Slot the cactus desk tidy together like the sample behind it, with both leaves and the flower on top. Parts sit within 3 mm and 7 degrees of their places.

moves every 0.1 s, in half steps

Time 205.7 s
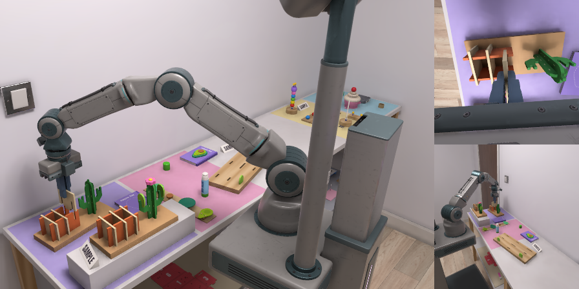C526 R392678514501600500558499581004e475591513

R500520500
R500522500
R500532500
R500542500
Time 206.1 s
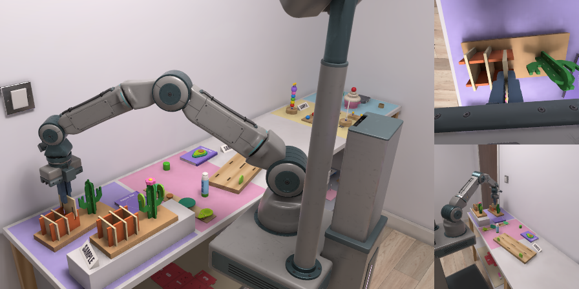C526 R392684514501600500558499581004e474593513

R500548500
R500544500
R500534500
R500524500
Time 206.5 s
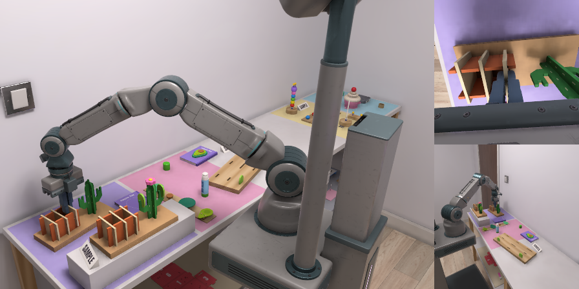C526 R392692514501600500558499581004e472596513

R500514500
R502510501
R502508501
R500506500
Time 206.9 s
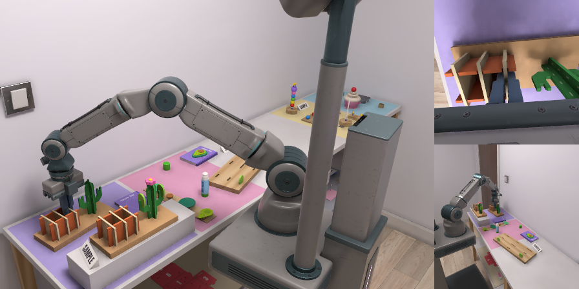C526 R392694514500600500558500582004e471597513

R500504500
hold
hold
R500502500500500500510
hold
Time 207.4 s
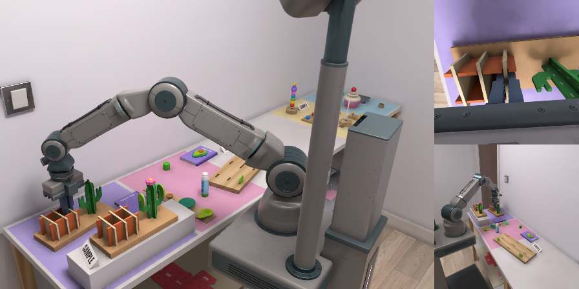C526 R392695514500600501558499581014e471598513

hold
hold
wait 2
R500472500
R504444500500504500508
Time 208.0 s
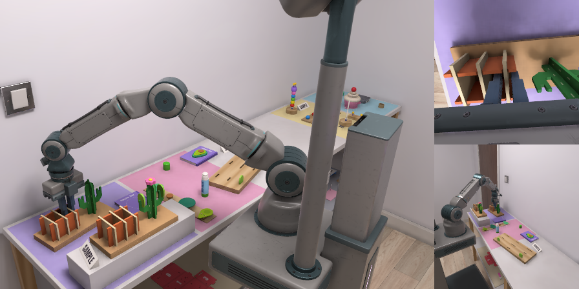C526 R392694514501600500558499581014e471597513

R517420503500514500500
R538420507500522500500
R567440513500526500500
R595466521500528500500
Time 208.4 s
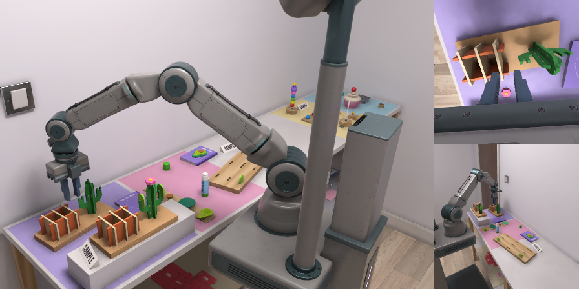C526 R399679515500600500568500573022e480585513

R609484529500528500500
R609490532500528500500
R608494534499528497500
R609496536499528497500
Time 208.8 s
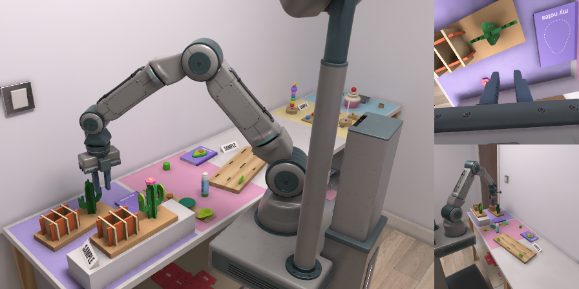C526 R418677521500600500580500560022e495570513

R608496538501528498500
R607496540500530500500
R605498543500528500500
R606500546500528500500
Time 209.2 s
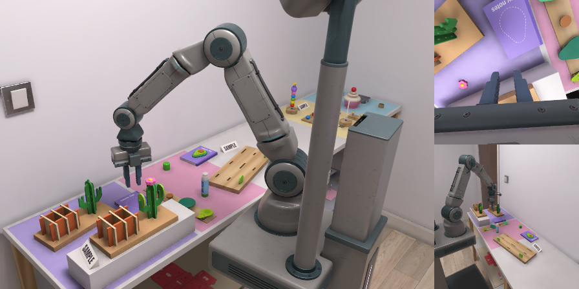C526 R443676529500600500591500541022e509561513

R606500546501528498500
R603498547499528497500
R601500550499528497500
R601502553500528500500
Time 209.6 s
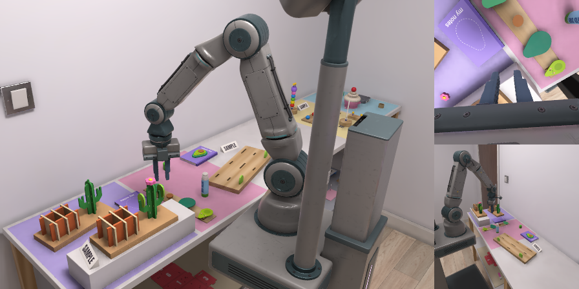C526 R461676538500600500597500524022e522556514

R601502553500528500500
R601502553501528498500
R598504555501528498500
R596506557501528498500
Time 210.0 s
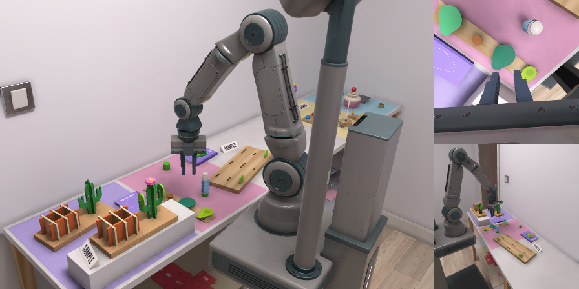C526 R484676550500600500600500502022e532553514

R597508560500528500500
R597508560500528500500
R595512563501530498500
R592514564501530498500
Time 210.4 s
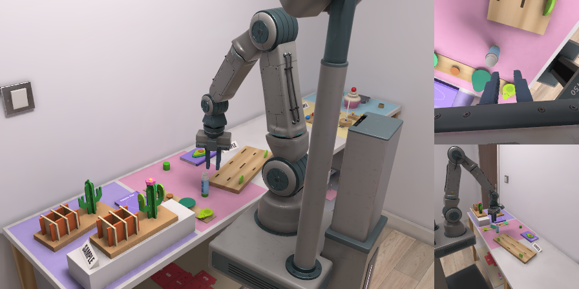C526 R502678560500600500599500484022e537552516

R591520565501528498500
R589526566500528500500
R581538566500528500500
R568550561501526498500
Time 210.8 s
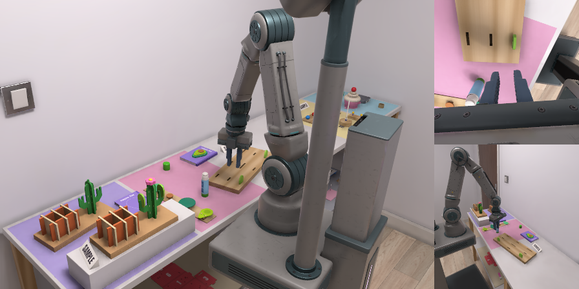C526 R522684575500600500593500462022e536554525

R545556542501520498500
R522552521501514498500
R507532507500508500500
R502512501
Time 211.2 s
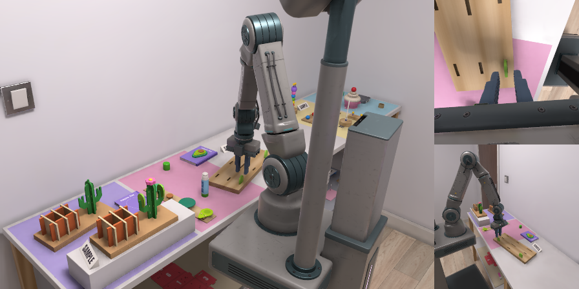C526 R528694581501600500588499452022e532559536

hold
hold
hold
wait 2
R497500501
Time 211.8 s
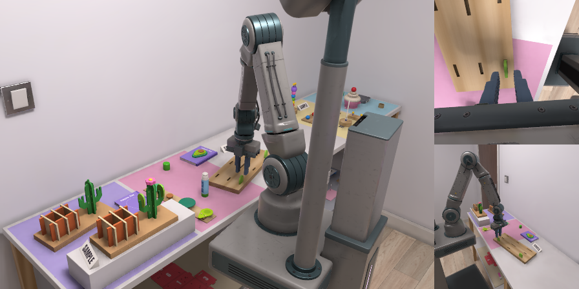C526 R528694581500600500588499452022e532559537

hold
hold
hold
R500514500
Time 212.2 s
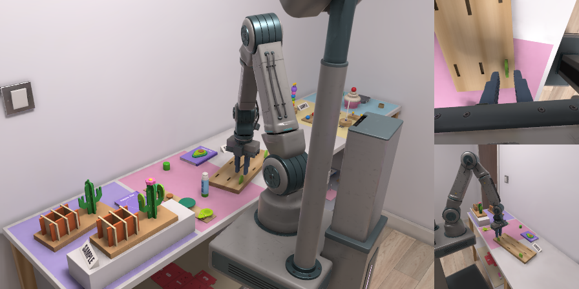C526 R528694581500600500588499452022e532559537

R500526500
R500534500
R500530500
R500518500
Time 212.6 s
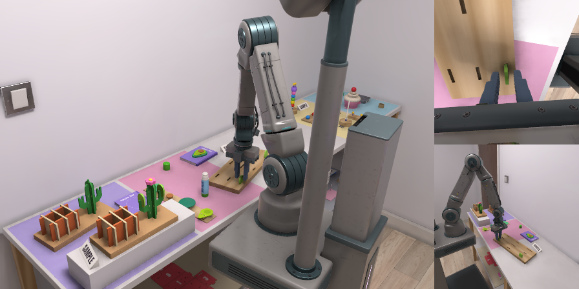C526 R528699581501600500588499452022e530562542

R500506500
hold
R500500500500500500478
hold
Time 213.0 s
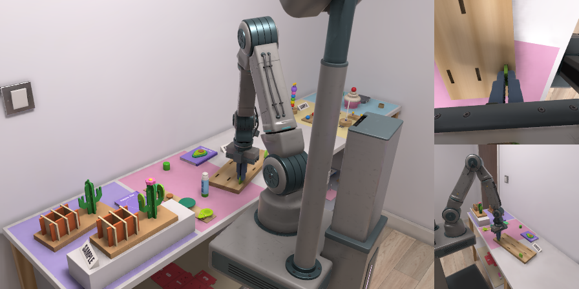C526 R528700581500600500588499452004e530562543

hold
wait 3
R502476492
R500450481
R483432459
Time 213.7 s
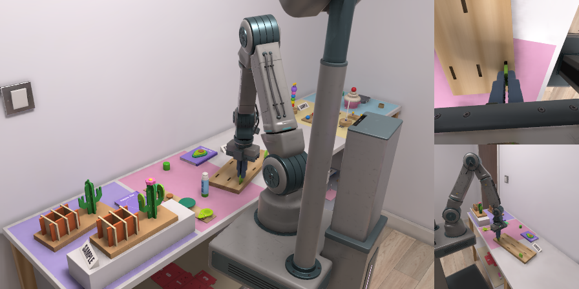C526 R528697580500600500588500452004e532559538

R462432439501498498500
R439442432501490498500
R424454432500480500500
R414464438497470501500
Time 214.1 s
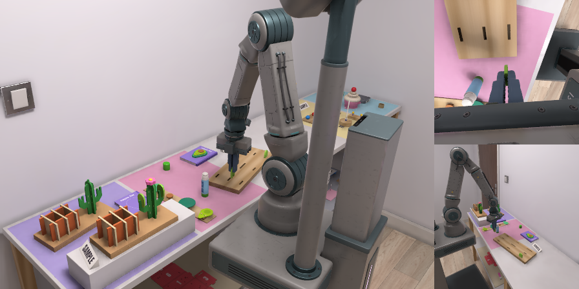C526 R517684567501600501591500458004e536553520

R410470440497464501500
R406472442500462500500
R404474446500460500500
R405476449499460502500
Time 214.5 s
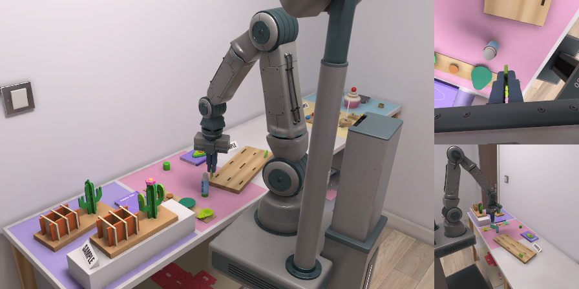C526 R498678555501600501599499483004e536552513

R404480450499460502500
R402480449499460502500
R401482451499460502500
R400482453498460499500
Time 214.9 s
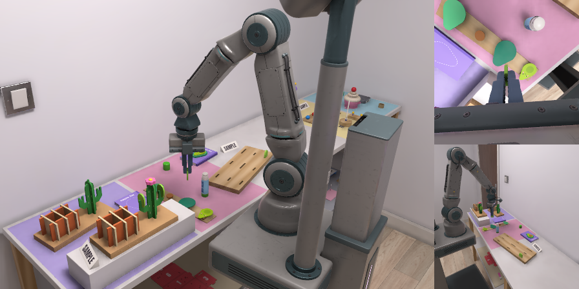C526 R479673545501600501599499511004e531553511

R399482454500460500500
R399484454499460502500
R400486457499462502500
R399486459500462500500
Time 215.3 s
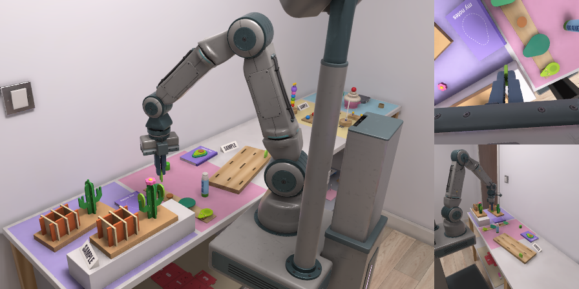C526 R461670537501600500594499535004e521555512

R397486461500460500500
R396488459499460502500
R396490462499460502500
R395494464499460502500
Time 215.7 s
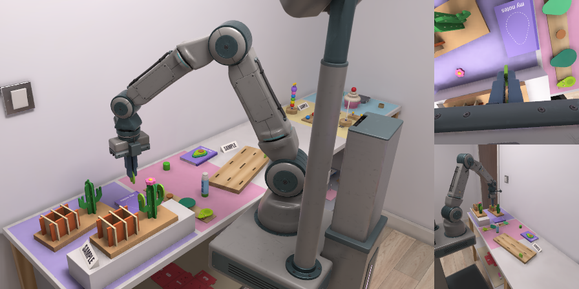C526 R440668529501600500580499560004e509561512

R394498466500462500500
R393502472500466500500e427550512
R391508475499472502500
R392522488499482502500
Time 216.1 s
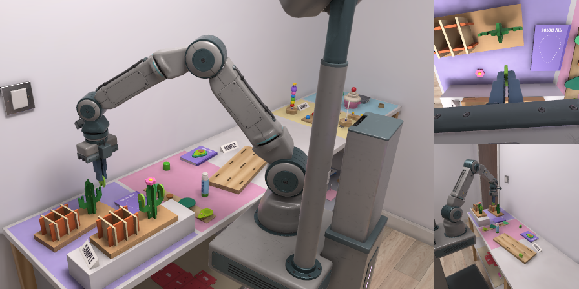C526 R415668522501600500561499579004e494571514

R401534498
R429542508
R460542515
R486526515
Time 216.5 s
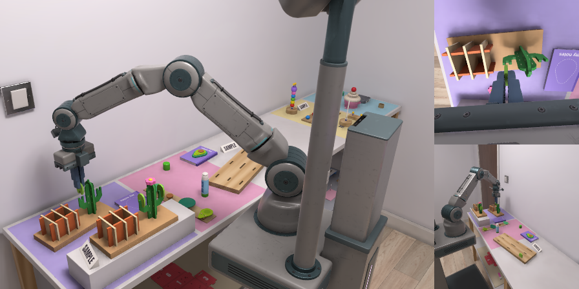C526 R400675522501600500558499582004e481584515

R496510507
hold
hold
hold
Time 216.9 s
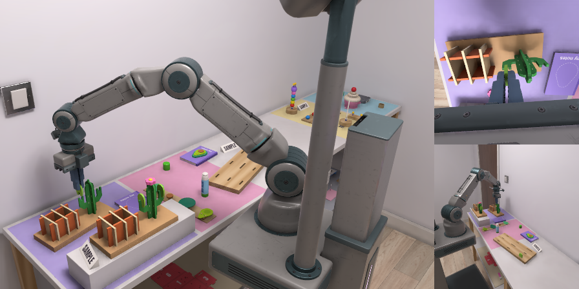C526 R399677524501600500558499582004e480585516

R502506501
R503512499
R502518501
R500520500
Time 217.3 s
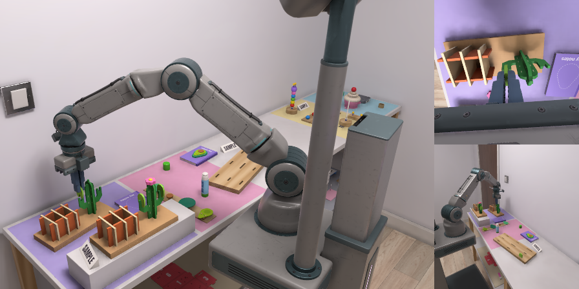C526 R399679524501600500558499582004e480585516

R500522500
R500520500
R500516500
R500512500
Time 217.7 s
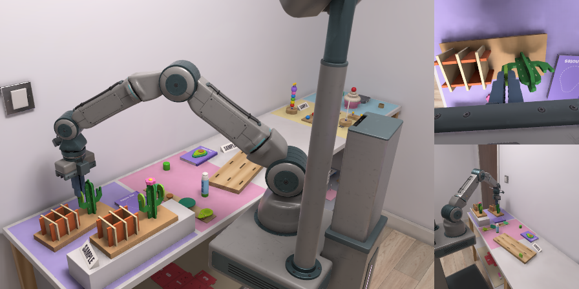C526 R399683524501600500558499582004e479587516

R502510501
R502508501
hold
R500502500
hold
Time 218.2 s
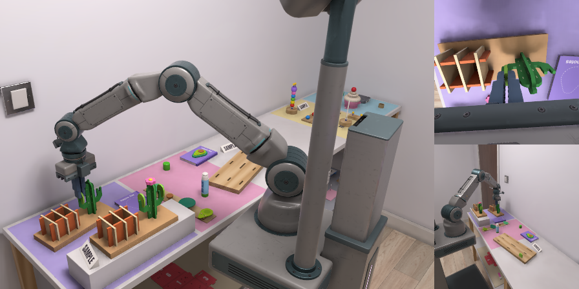C526 R400684524500600500558499582004e478587516

hold
R500502500500500500510
R500502500500500500508
hold
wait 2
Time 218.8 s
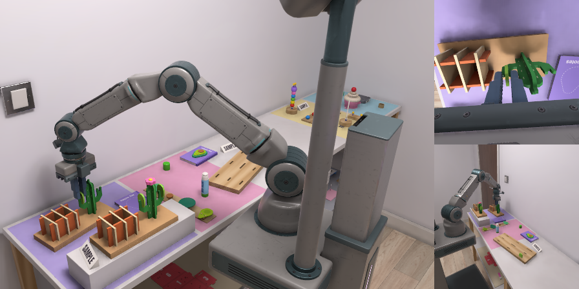C526 R399685523501600500558499582012e478587516

hold
hold
hold
hold
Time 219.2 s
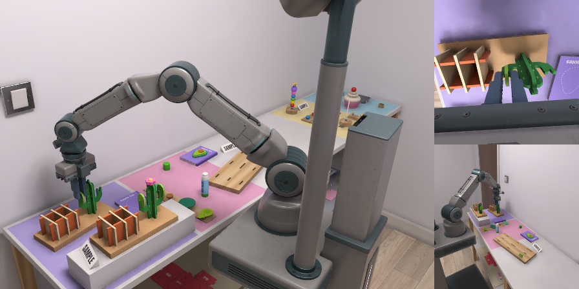C526 R399685523501600500558499582012e478587516

hold
hold
R500472500500502500500
R503442502500506500510
R514418508500514500500
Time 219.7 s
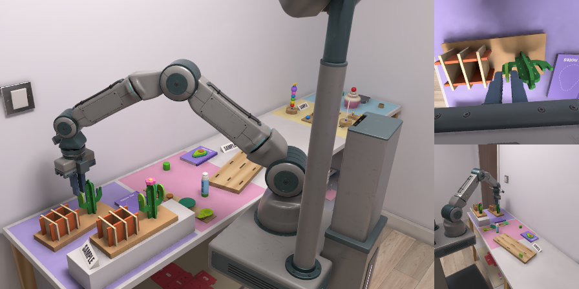C526 R399681524501600500559499581012e480585516

R528420519500520500500
R555444541500522500500
R582474557500522500500
R597492567500524500500
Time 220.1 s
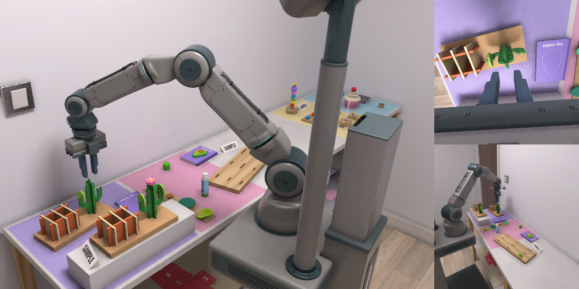C526 R407668529500600500569499573022e490575517

R597496567500524500500
R596496569501524498500
R596498569501522498500
R596498569500522500500
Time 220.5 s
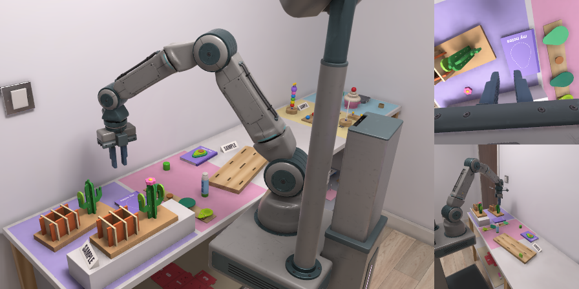C526 R430667545500600501581499558022e503566520

R597500567500524500500
R596500569500524500500
R595500568499524497500
R596500569499522497500
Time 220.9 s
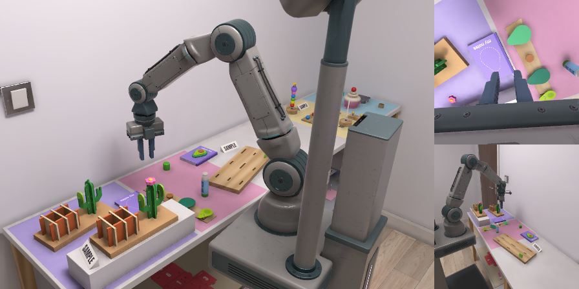C526 R449667558500600500590500544022e514560522

R596500569500522500500
R596500569500524500500
R597500567500524500500
R596502569501524498500
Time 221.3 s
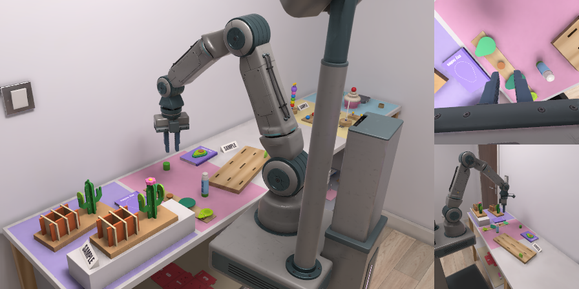C526 R469667572500600500596500529022e522557524

R596502569501522498500
R595504568501522498500
R596506569500522500500
R596504569500524500500
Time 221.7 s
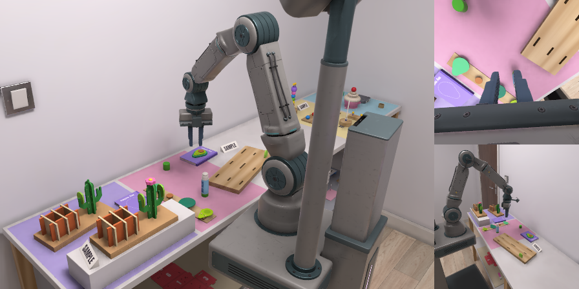C526 R488668585500600500599500513022e528556527

R597504567500524500500
R596506566501524498500
R595508568501522498500
R596510569500522500500
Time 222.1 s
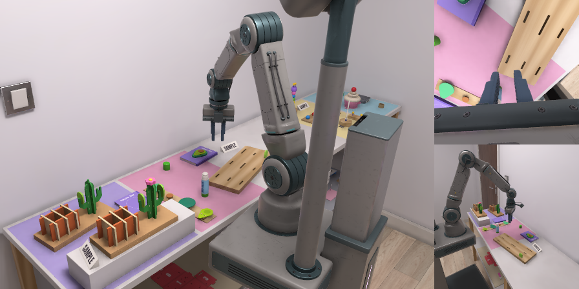C526 R508669599501600500600499497022e531557533

R596510569500524500500
R596512569500524500500
R595514568501524498500
R595520568501522498500
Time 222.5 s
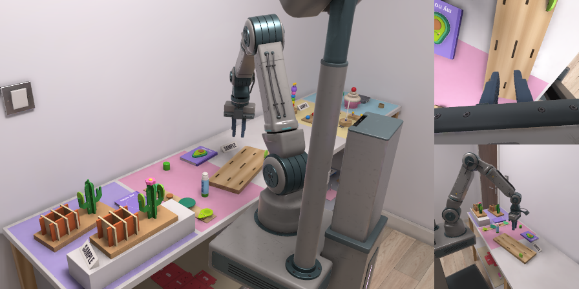C526 R525671611500600500598500482022e534561542

R594524565500522500500
R592532564500524500500
R591542563500524500500
R579558555503522499500
